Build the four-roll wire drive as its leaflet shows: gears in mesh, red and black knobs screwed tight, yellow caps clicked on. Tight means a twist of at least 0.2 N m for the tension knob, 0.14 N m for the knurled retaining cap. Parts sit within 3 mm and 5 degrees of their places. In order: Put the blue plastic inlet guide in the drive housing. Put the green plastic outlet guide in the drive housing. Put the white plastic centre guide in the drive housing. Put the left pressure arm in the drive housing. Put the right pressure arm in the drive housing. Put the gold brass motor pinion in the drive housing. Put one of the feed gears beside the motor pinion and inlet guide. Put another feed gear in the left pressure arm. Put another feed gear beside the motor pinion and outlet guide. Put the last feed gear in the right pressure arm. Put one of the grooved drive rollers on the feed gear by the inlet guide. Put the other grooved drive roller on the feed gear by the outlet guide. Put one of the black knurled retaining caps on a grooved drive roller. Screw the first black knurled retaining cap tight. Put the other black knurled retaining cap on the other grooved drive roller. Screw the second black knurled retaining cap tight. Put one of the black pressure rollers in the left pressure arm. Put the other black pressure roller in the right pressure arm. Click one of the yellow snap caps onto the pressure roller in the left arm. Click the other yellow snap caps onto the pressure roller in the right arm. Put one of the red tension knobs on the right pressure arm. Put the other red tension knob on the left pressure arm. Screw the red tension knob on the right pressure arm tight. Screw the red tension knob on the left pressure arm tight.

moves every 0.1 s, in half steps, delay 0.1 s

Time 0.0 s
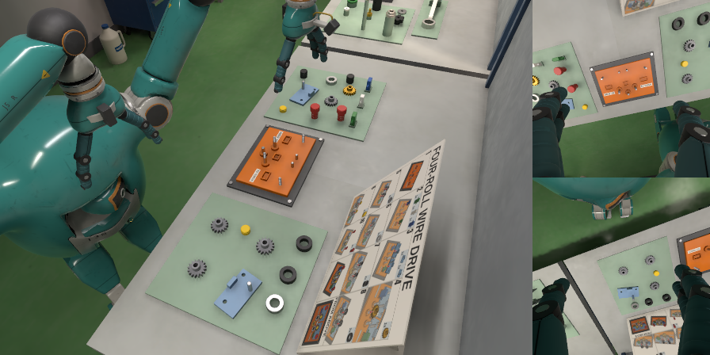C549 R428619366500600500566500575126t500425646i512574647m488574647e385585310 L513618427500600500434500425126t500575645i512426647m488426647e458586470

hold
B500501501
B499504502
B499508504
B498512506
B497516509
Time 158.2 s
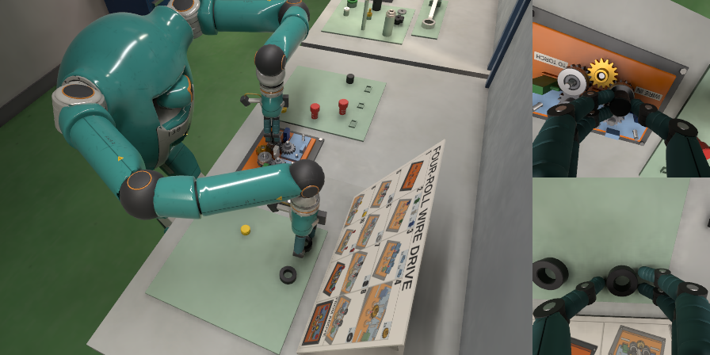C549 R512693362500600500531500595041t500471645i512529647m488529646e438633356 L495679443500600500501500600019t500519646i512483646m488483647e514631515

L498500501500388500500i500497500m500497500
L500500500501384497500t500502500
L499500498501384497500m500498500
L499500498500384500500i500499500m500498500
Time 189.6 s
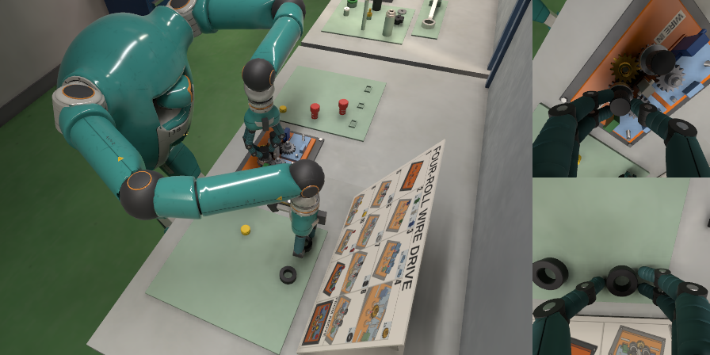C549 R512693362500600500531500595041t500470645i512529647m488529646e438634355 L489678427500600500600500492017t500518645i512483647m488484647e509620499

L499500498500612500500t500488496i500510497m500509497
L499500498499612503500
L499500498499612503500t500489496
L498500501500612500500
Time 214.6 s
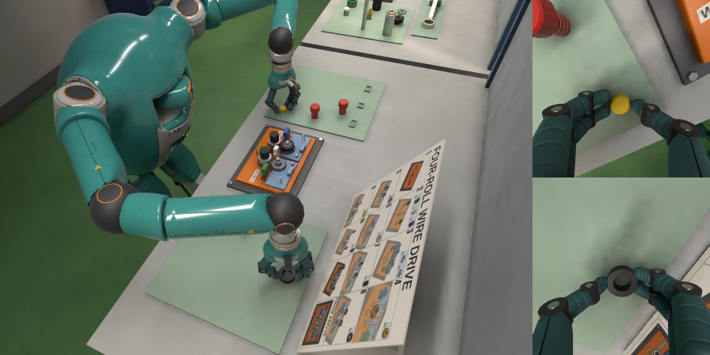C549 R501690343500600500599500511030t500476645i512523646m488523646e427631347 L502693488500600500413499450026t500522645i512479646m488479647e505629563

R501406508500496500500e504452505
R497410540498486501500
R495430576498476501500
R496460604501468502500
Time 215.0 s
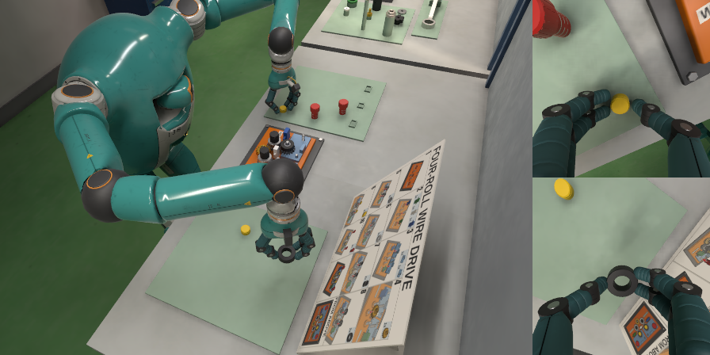C549 R501672351500600499598500520030t500476645i512523646m488523646e427622348 L502693488500600500413500450026t500522645i512479646m488479647e505629563

R495486617501462502500
R495498622500458500500
R495500622500454500500e525496518
R494500624501454502500e534496525
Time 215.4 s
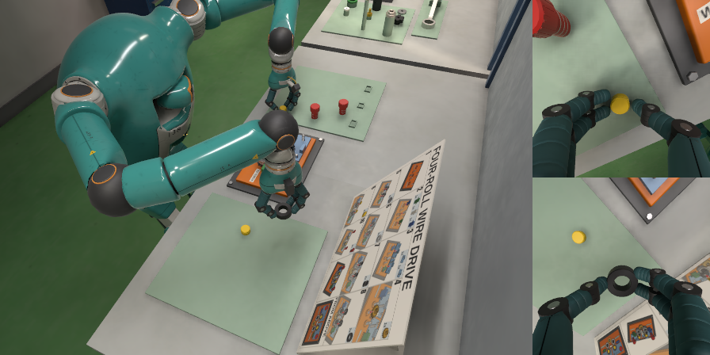C549 R500670377500600499587500550030t500476645i512523646m488523646e431622351 L502693488500600500413500450026t500522645i512479646m488479647e505629563

R494500624503454501500e541498530
R495500622503456501500
R495498622500460500500
R494502620500466500500
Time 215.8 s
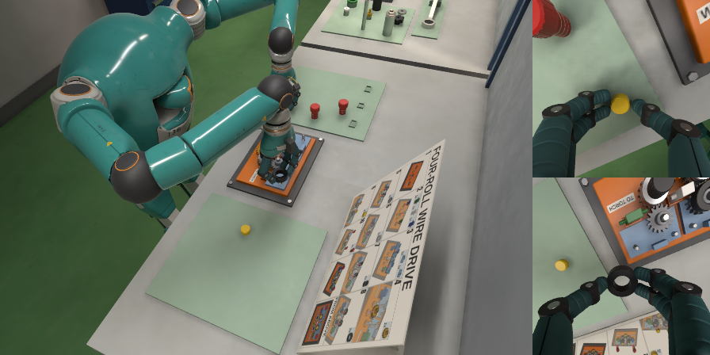C549 R499670404500600499566501575030t500476645i512523646m488523646e441622359 L502693488500600500413500450026t500522645i512479646m488479647e505629563

R496504608502472499500
R497516580502482499500
R498524546
R498518520501498502500
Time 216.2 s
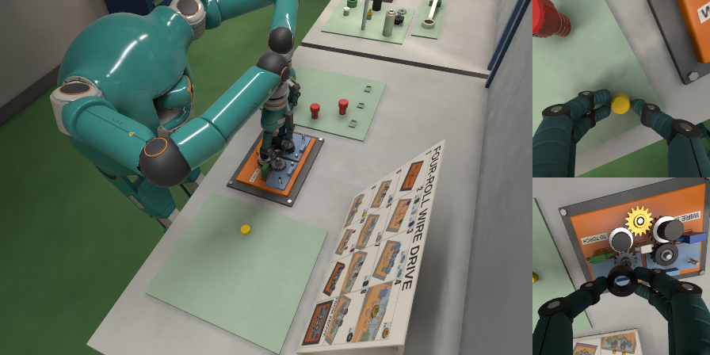C549 R499673422500600499555500583030t500476645i512523646m488523646e449624367 L502693488500600500413500450026t500522645i512479646m488479647e505629563

hold
hold
hold
R500514500
R502528499
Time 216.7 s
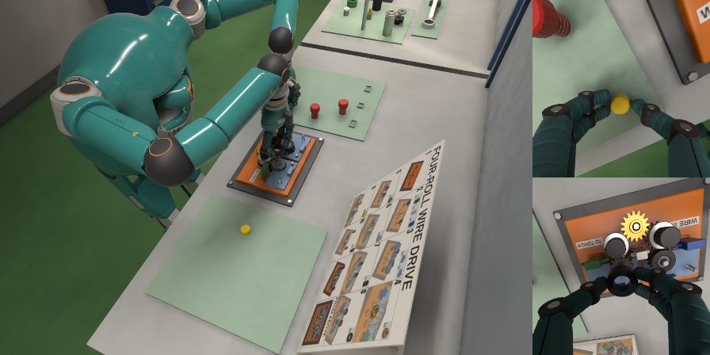C549 R498674423500600500555500584030t500476645i512523646m488523646e449625367 L502693488500600500413500450026t500522645i512479646m488479647e505629563

R500534500
R500532500e499510498
R500524500
R500518500
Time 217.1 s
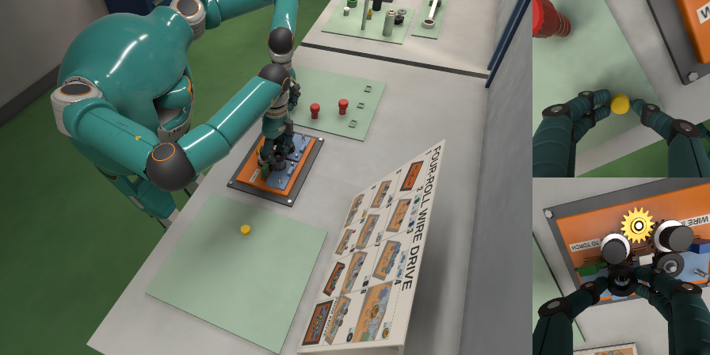C549 R498681422499600500554501584030t500476645i512523646m488523646e449628367 L502693488500600500413499450026t500522645i512479646m488479647e505629563

R500520500
R500520500
R500512500
hold
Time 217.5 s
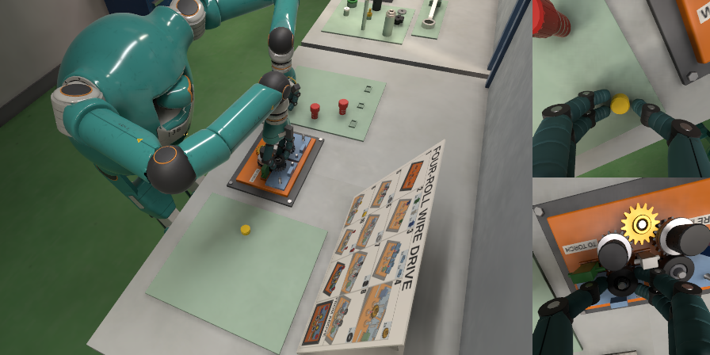C549 R498686422499600500554501584030t500476645i512523646m488523646e449630367 L502693488500600500413500450026t500522645i512479646m488479647e505629563

hold
Rt500509497i500493498m500493498 Lt500496500i500504500m500504500
Rt500503499i500498499m500497499 L499502498t500495500m500505500
R500498500t500499500i500501500m500501500 Lt500495500i500505500m500505500
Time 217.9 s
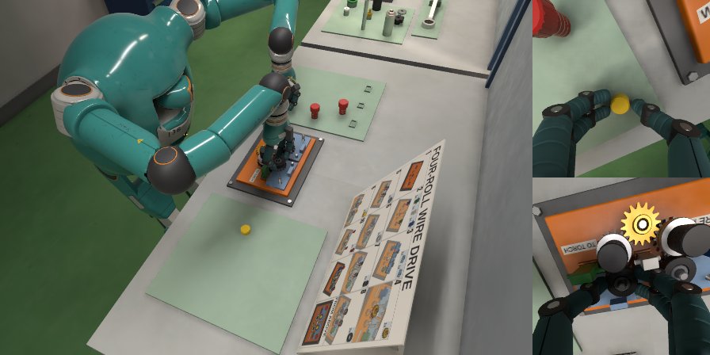C549 R498686422500600500554500584031t500475645i512523646m488523646e449630367 L502693488500600500413499450021t500519645i512481646m488482647e505629563

R500496500t500498500i500502500m500502500 L500502500t500495500i500505500m500505500
R499480498 Lt500499500i500505500m500501500
R496464491500502500500m500501500 Lt500498500i500501500m500501500
R483458459500508500500 Lt500488495i500507497m500509497
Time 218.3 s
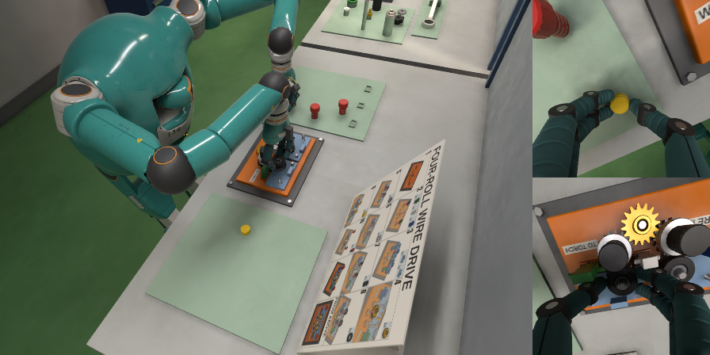C549 R498683422500600500555500584034t500473645i512525646m488525646e449628366 L502693488499600500413499450017t500518646i512484647m488483647e505629563

R467462427500518500500i500501500m500501500 Lt500478490i500514494m500516493
R455476399500528500500t500499500 Lt500473485i500520491m500521490
R450492387500534500500e413486428 Lt500475486
R447500386500536500500e404488432 Lt500475487i500521491m500521491
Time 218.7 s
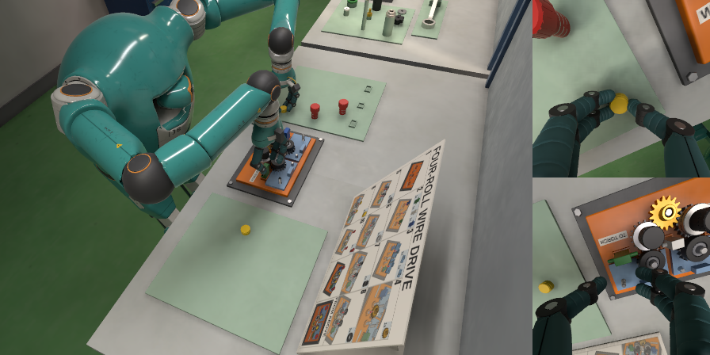C549 R491676405500600500567500574036t500473645i512526646m488526646e434625352 L502693488500600500413500450013t500514644i512485646m488485646e505629563

R447502386500538500500e402490442 L500498500
R450506387501534502500i500501500e404494452 L500484500
R456514397501526502500e413496463 L500464500
R469530433500516500500e443504478 L499436498
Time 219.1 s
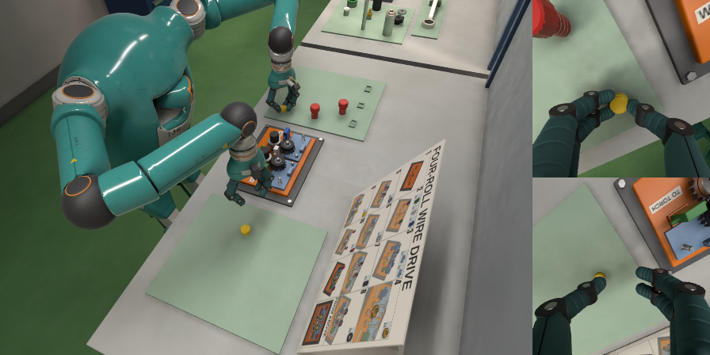C549 R479677380500600501584500554036t500472645i512526646m488526646e413623341 L502691488500600500413500450012t500514644i512484646m488485646e505628563

R485540469e475508491 L501414491
R496528491 L503418460500502500500
R501510497 L505438424500506500500
L505466398501508502500
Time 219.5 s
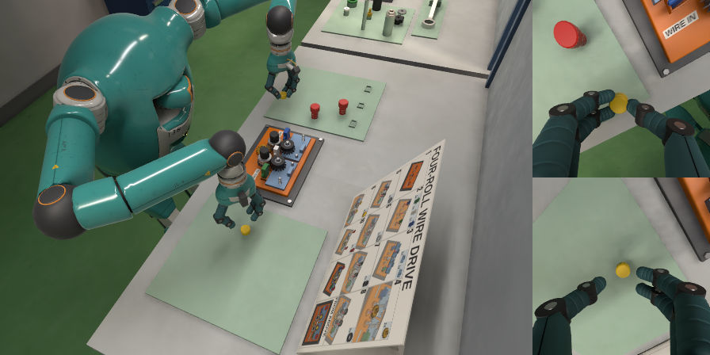C549 R476683374500600500587500550037t500472645i512527646m488526646e409624340 L502674482500600500413500451012t500514644i512484646m488485646e508622554

L506486385501508502500
L504498381500508500500e524502377
L505502383499508498500
L504506387499506498500
